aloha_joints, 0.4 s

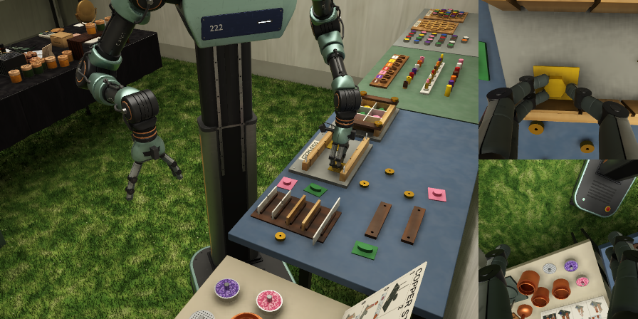R joints -28 33 132 29 -98 -91, 269 -309 192, 0 0 -100, -38 92 0, 126, tips 0 -75 146, 12 74 147, -12 74 147. L joints -48 25 112 21 -62 -40, 144 329 40, 2 -3 -100, -65 76 -3, 20, tips 0 18 144, 12 -20 146, -12 -19 146. Torso joints 931. Base. Camera 1248 -338 881, -81 22 -55, 29 96 -4
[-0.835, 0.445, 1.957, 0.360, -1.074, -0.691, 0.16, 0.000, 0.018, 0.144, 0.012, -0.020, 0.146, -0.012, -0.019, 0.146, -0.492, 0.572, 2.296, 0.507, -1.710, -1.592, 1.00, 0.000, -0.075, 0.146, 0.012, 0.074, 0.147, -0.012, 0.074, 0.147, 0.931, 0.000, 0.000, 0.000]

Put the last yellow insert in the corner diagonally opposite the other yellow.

[-0.823, 0.429, 1.933, 0.355, -1.064, -0.707, 0.04, 0.000, 0.003, 0.138, 0.012, -0.007, 0.141, -0.012, -0.007, 0.142, -0.491, 0.572, 2.296, 0.507, -1.710, -1.592, 1.00, 0.000, -0.075, 0.146, 0.012, 0.074, 0.147, -0.012, 0.074, 0.147, 0.931, 0.000, 0.000, 0.000]
